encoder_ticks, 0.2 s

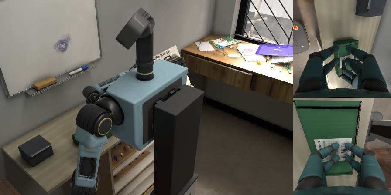R joints 64 21 -89 93 -112 83 74, 411 -29 919, -5 0 -100, -100 2 5, 12, tips 19 -14 131, 19 14 131, -19 14 131, -19 -15 131. L joints -2 20 -48 139 -11 -102 -133, 348 83 987, 50 -1 -86, 86 -2 50, 15, tips 19 15 131, 19 -15 131, -19 -15 131, -19 15 131. Torso joints 819. Base. Camera -511 680 1865, 53 -65 -55, -78 -63 0
2775,2290,1032,3105,772,2997,2887,12,19,-14,131,19,14,131,-19,14,131,-19,-15,131,2030,2280,1507,3626,1925,885,529,15,19,15,131,19,-15,131,-19,-15,131,-19,15,131,819,0,0,2048

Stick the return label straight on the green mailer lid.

2776,2290,1030,3106,772,2998,2883,13,19,-14,131,19,14,131,-19,15,131,-19,-15,131,2030,2279,1508,3625,1926,885,529,15,19,16,131,19,-16,131,-19,-15,131,-19,15,131,819,0,0,2048
